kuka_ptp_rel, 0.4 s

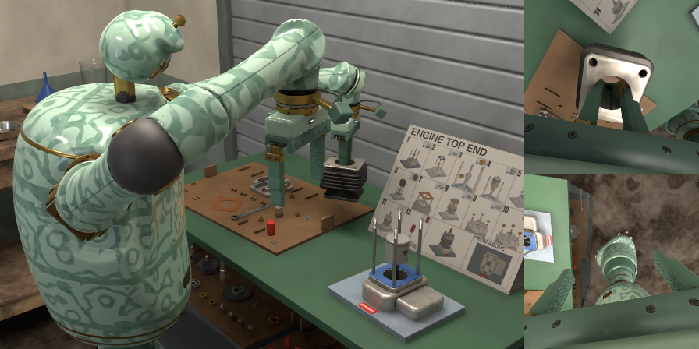R joints 140 47 -102 103 -103 130 -144, 401 -229 417, 0 0 -100, -44 -90 0, 110. L joints 93 68 -81 92 130 -119 47, 474 435 201, -1 0 -100, -28 -96 0, 27. Torso joints 354. Base. Camera 470 -1203 833, -12 92 -38, 99 12 -3

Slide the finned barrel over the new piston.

R: PTP_REL {A1 0.10, A2 0.00, A3 0.05, A4 0.07, A5 0.03, A6 0.07, A7 0.05}
L: PTP_REL {A1 9.71, A2 -12.93, A3 -5.45, A4 -2.76, A5 7.29, A6 -4.35, A7 28.56}
L: GRIP(37.6)
